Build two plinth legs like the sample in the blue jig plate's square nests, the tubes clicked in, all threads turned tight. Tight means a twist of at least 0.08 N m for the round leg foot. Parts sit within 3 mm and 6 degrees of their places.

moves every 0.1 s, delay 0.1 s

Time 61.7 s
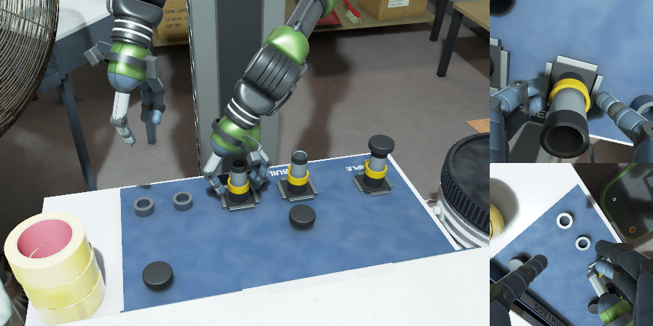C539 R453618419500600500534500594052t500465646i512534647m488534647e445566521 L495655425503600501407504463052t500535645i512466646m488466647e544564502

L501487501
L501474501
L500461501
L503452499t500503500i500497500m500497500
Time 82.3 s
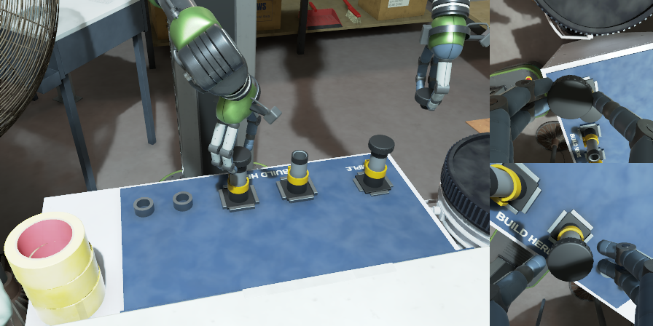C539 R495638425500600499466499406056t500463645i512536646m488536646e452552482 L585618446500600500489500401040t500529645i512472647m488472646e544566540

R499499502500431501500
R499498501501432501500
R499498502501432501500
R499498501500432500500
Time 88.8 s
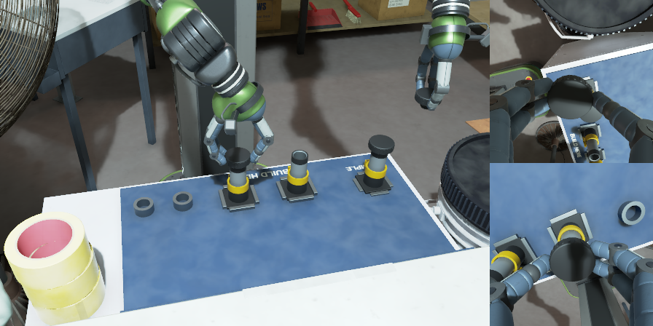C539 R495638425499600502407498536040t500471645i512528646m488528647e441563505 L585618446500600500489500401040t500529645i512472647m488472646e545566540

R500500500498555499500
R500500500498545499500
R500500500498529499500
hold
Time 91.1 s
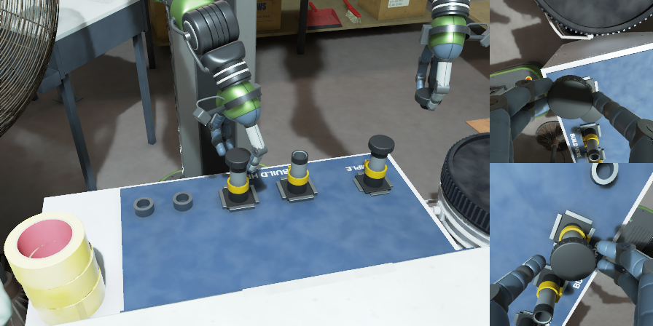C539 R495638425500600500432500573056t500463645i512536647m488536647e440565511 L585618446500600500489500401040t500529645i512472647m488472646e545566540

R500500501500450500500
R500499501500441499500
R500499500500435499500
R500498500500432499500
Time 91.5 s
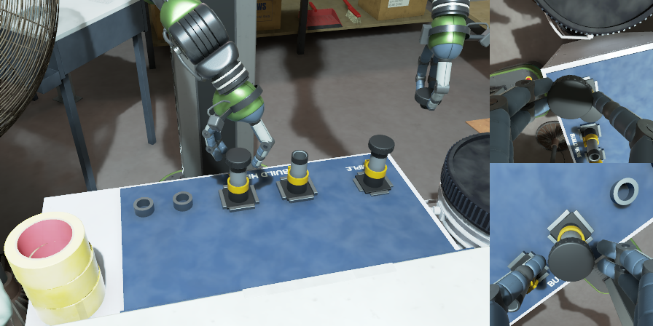C539 R495638425499600500403499524056t500463645i512536647m488536647e441563504 L585618446500600500489500401040t500529645i512472647m488472646e545566540

R500498500500431499500
R500498501500431499500
R500499501500432500500
R499499501500432500500
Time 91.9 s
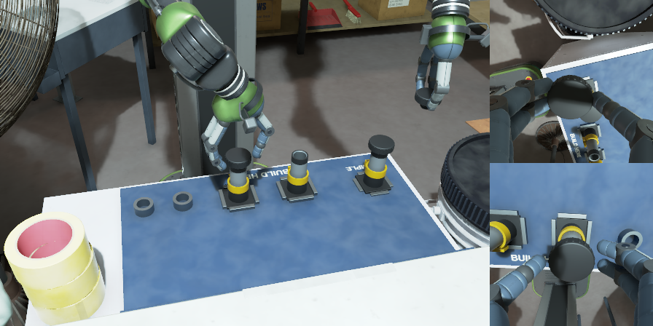C539 R495638425500600499416500446056t500463645i512536647m488536647e447558491 L585618446500600500489500401040t500529645i512472647m488472646e544566540

R499498501501432500500
R499498502501431500500
R500498502501432501500
R499498502500432501500 Lt500491498i500509497
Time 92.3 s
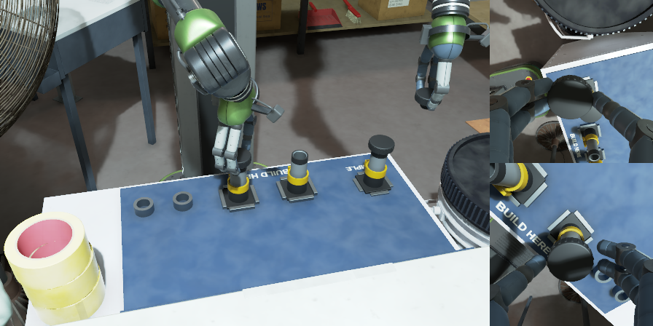C539 R495638425501600499480499402056t500463645i512536647m488536647e455549479 L585618446500600500489500401040t500529645i512472647m488472646e544566540

R499498501500432501500
R499498502500431500500
R499499502500431500500
R499499502500432501500
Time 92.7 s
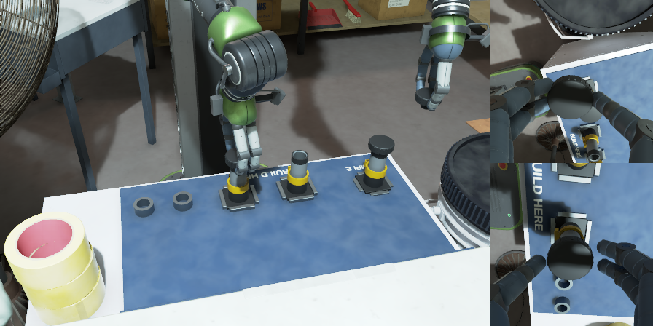C539 R495638425501600499556499417056t500463645i512536647m488536647e462546478 L585618446500600500489500401040t500529645i512473646m488472646e544566540

R499499501500432501500
R499499501500432501500
R499499501500432501500
R498499501499432501500
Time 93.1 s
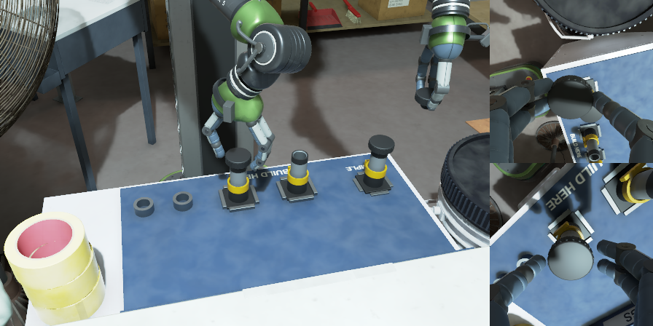C539 R495638425501600500600499493056t500463645i512536647m488536647e462552488 L585618446500600500489500401040t500529645i512473646m488472646e544566540

R498499501499431500500
R498499501499431500500
R499499501499431500500
R499499501499432500500
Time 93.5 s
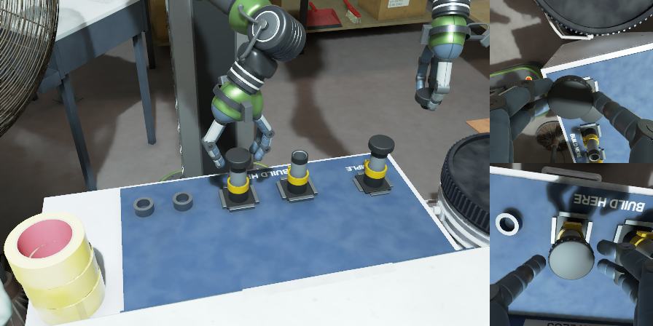C539 R495638425501600501580499559056t500463645i512536647m488536647e453560500 L585618446500600500489500401040t500529645i512473646m488472646e544566540

R499499501499432500500
R499499501499434500500
R499499500499435500500
R499499500499442500500
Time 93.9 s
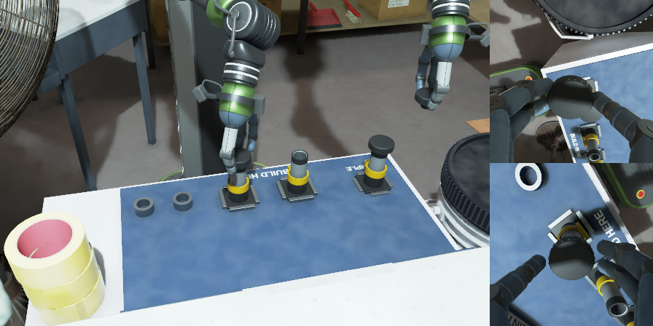C539 R495638425500600501514499599056t500463645i512536647m488536647e444564509 L585618446500600500489500401040t500529645i512473646m488472646e545566540

R499499499499451499500
R499499499499466499500
R499499500499481499500
hold
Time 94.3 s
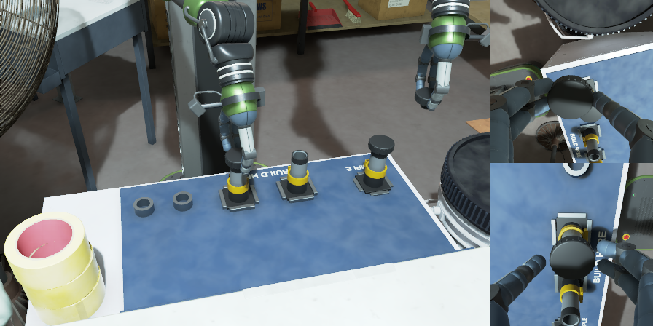C539 R495638425500600500461500592056t500463645i512536647m488536647e441565512 L585618446500600500489500401040t500529645i512473646m488472646e545566540

hold
Rt500505500i500495500m500495500
R499500501
Rt500505500i500495500m500495500
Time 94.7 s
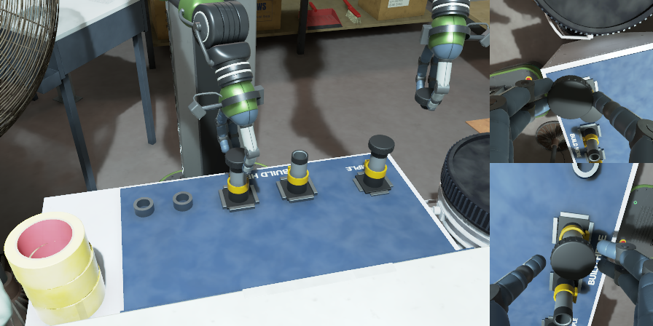C539 R495638425500600500458500591049t500466645i512533647m488533647e440565512 L585618446500600500489500401040t500529645i512473646m488472646e545566540

Rt500505500i500495500m500495500
Rt500505500i500495500m500495500
Rt500505500i500495500m500495500
Rt500501500i500498500m500498500
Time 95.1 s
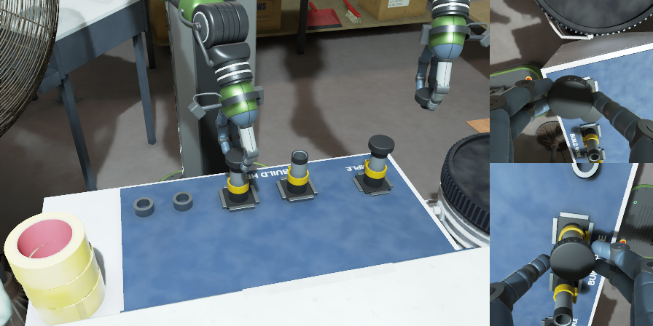C539 R495638425500600500458500591042t500470646i512529647m488529647e440565512 L585618446500600500489500401040t500529645i512473646m488472646e545566540

Rt500505499i500496499m500496499
Rt500510497i500492498m500493498
Rt500511497m500492498
R500500501t500511497i500491498m500491498
hold
R499500501500506500500
R499500501500516500500
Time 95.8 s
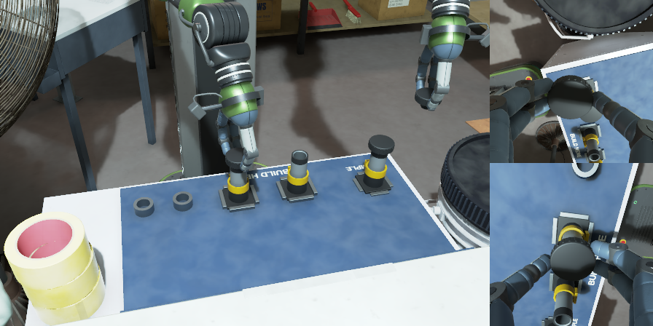C539 R495638425500600500458500591040t500472645i512528647m488528647e441565512 L585618446500600500489500401040t500529645i512473646m488472646e545566540

R499501501500531500500
R499501501500546500500
R499501501500557500500
R499500501500563500500
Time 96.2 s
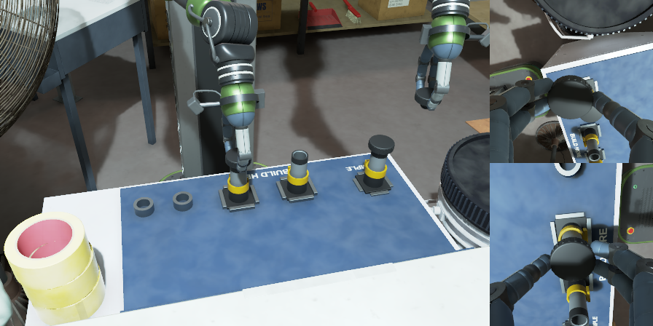C539 R495638425501600501503499600040t500472645i512528647m488528647e444564510 L585618446500600500489500401040t500529645i512473646m488472646e545566540

R499500501500567501500
R499501501500568501500
R499501501500569501500
R499500501500569501500
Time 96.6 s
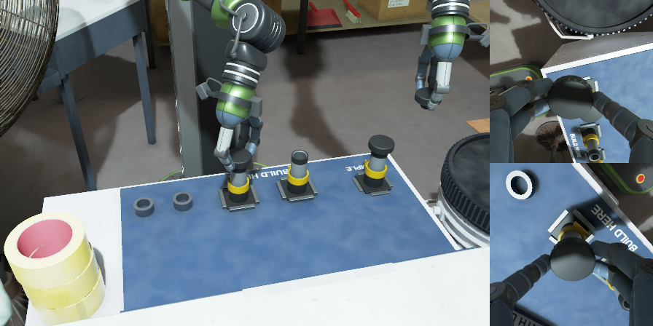C539 R495638425501600500566499575040t500472645i512528647m488528647e453560501 L585618446500600500489500401040t500529645i512473646m488472646e545566540

R499500501501569501500
R499500501501569501500
R499500501501569500500
R499501502501569500500
